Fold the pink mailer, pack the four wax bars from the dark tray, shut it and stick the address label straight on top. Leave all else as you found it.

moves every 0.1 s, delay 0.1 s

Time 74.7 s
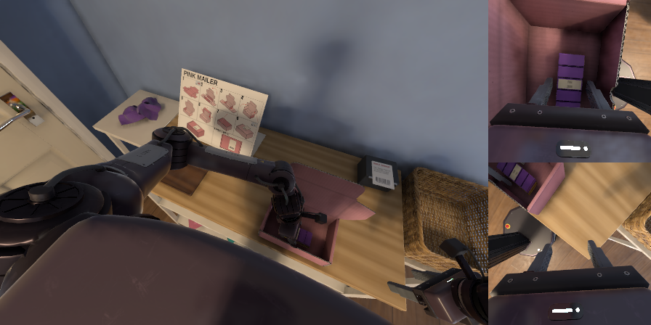C556 R598634249491597523595501532066e613550162 L546669286531594485458500409062e454590319

hold
hold
L496482501
L492465503
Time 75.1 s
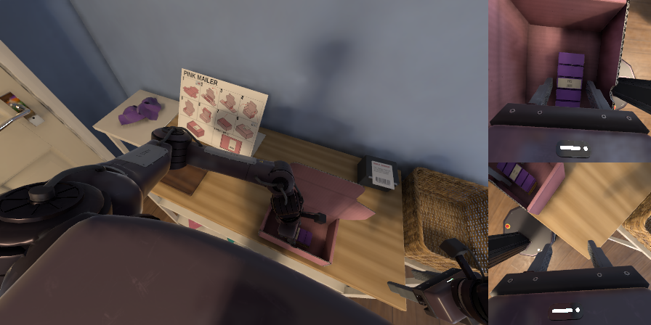C556 R598634249491597523595501532066e613550162 L545666286531594485458500409062e453589319

L485455506e490478512
L477454508
L461468514
L447486520
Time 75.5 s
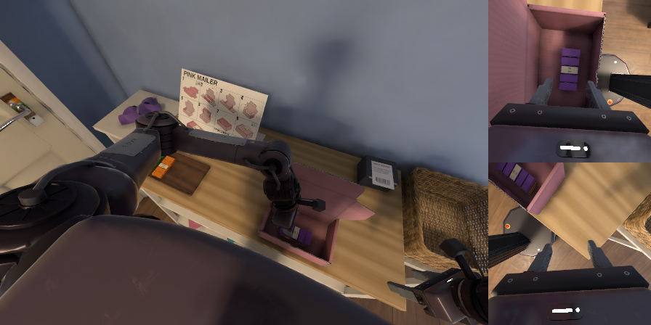C556 R598634249491597523595501532066e612550162 L535648291531594486458500409062e443580324

L439496523
L437499524500500500495
L438500525500499500500
L439500525500495500500
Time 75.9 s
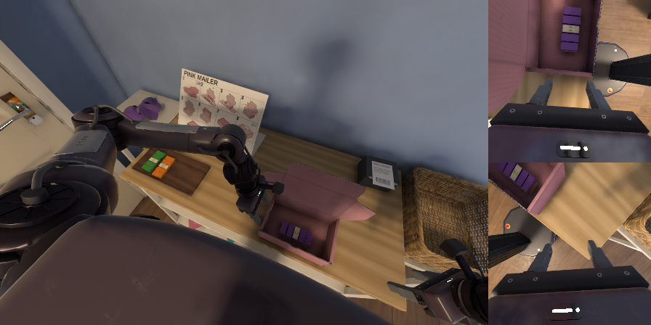C556 R598634249491597523595501532066e613550162 L509647302531594486459500409057e414572316

L441500528500486500500
L442501531500477500500
L443502533500471500500
L443503534500469500500
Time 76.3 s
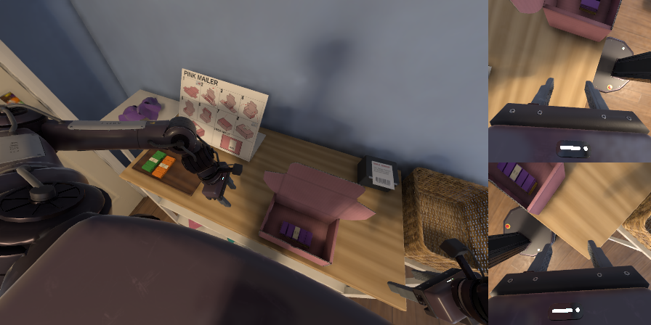C556 R598634249491597523595501532066e613550162 L483648315534594496489500401057e392559300

L443502535500469500500
L444502534500469500500
L444502534500468500500
L444502534500468500500e490485477
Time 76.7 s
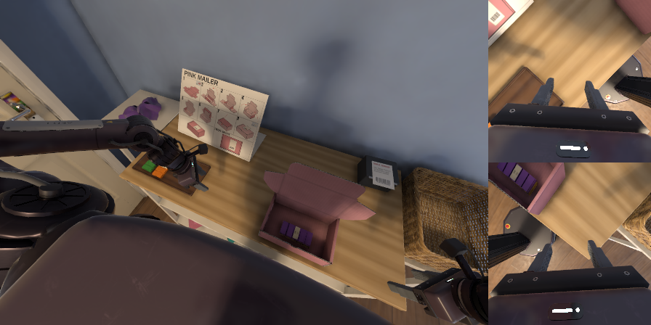C556 R598634250491597523595501532066e613550162 L459649331532594512536500407057e383546286

L443502534500468500500
L444502534500469500500
L444503533500469501500
L445503533500470501500
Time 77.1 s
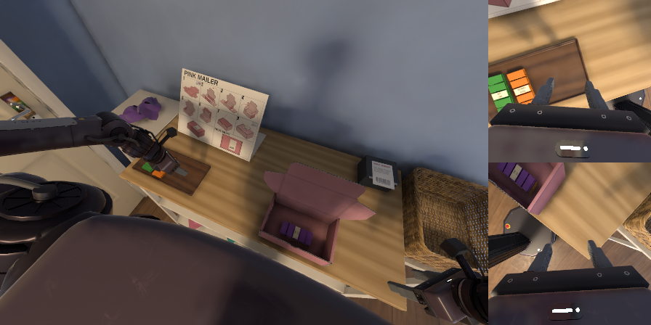C556 R598634250491597523595501532066e614550162 L434650347523594526576500435057e381542280

L448509530500475500500
L454516525501481500500
L467518516501490501500
L481516508
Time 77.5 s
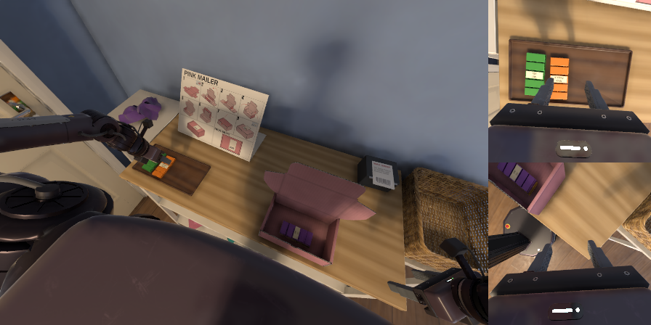C556 R598634250491597523595501532066e614550162 L415656358514594531591500459057e382544282

L491509503500500500500
hold
hold
hold
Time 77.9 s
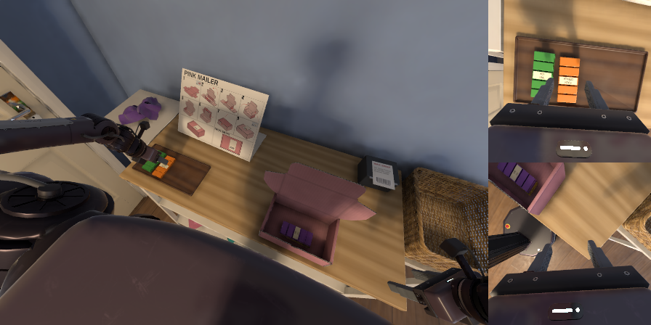C556 R598634250491597523595501532066e614550162 L412659359514594531591500459057e382545283

hold
hold
L501499499
L502499499
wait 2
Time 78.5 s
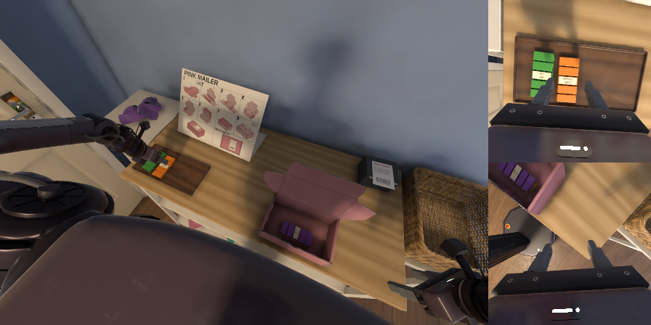C556 R598634250491597523595501532066e614550162 L413659359514594531591500459057e382545283

hold
L500507499
L500515499
L500522498
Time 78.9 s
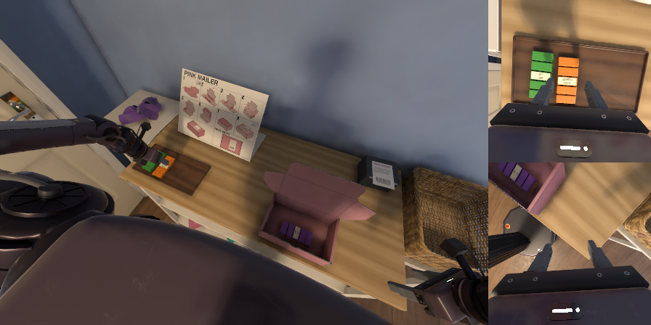C556 R598634250491597523595501532066e614550162 L412662359514594531591500459057e382547285

L501524499
L500520499
L500512499
L500505498
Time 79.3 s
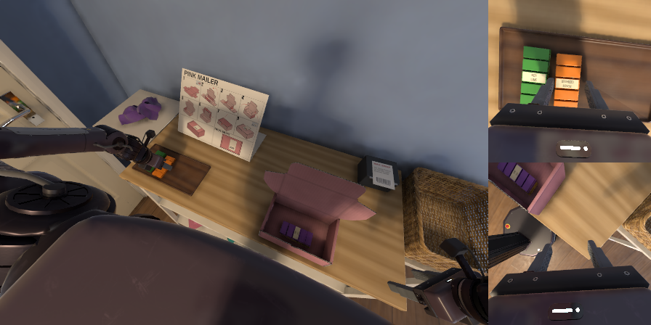C556 R598634249491597523595501532066e614550162 L413671359514594531591500459057e384551288

hold
hold
L500499499500499500482
hold
hold
